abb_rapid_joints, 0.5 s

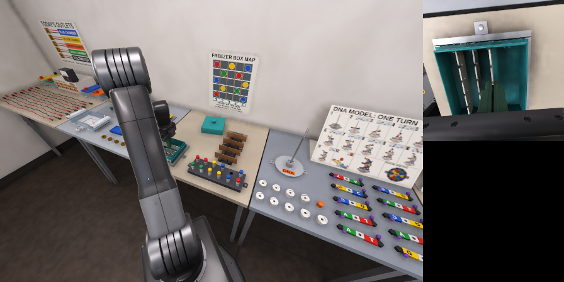R joints 3 43 82 0 55 -43, 579 -95 852, 0 0 -100, 65 -76 0, 1. Torso joints 395. Base. Camera -92 -36 1443, 67 -32 -67, -43 -90 0
MoveAbsJ [3.2,42.9,82.3,-0.2,54.6,-43.5], vmax, fine, tool0;
g_MoveTo 1.1;
Set_torso [394.7];
Set_base [0.0,0.0,0.0];

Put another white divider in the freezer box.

MoveAbsJ [3.2,44.0,82.8,-0.3,53.0,-43.4], vmax, fine, tool0;
g_MoveTo 0.0;
Set_base [0.1,0.0,0.0];
